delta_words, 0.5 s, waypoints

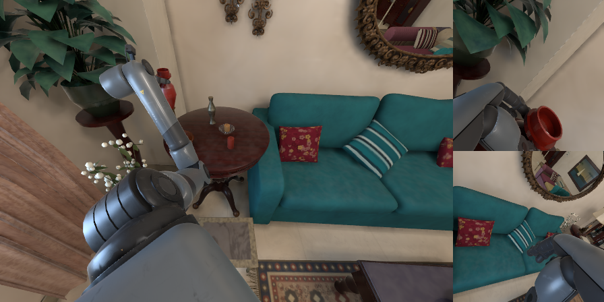R 385 25 280, 0 100 0, 74 0 67, 96, tips 17 -13 122, 29 106 124, 6 107 125, -18 107 121. L -257 213 647, 63 32 71, 77 -17 -61, 11, tips 15 -26 122, 25 -62 124, 6 -45 63, -14 -43 57. Camera 1345, 0 68 73, 100 0 0

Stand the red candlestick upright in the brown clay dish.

R right 1 near 1 tipaway 0 L right 8 down 51 near 7 tipaway 0 close 11t508472490i498529486m500500500r500500500
